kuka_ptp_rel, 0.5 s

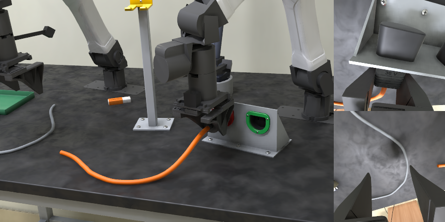R joints 0 27 72 83 89 0, 399 -295 115, -4 2 -100, 1 100 2, 75. L joints 27 15 106 60 90 23, 306 154 45, -1 0 -100, 8 100 0, 37. Camera 1215 615 503, -78 -50 -37, -51 86 -7

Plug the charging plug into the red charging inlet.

L: PTP_REL {A1 0.72, A2 -2.01, A3 1.92, A4 -1.56, A5 0.43, A6 -0.57}
L: GRIP(27.3)
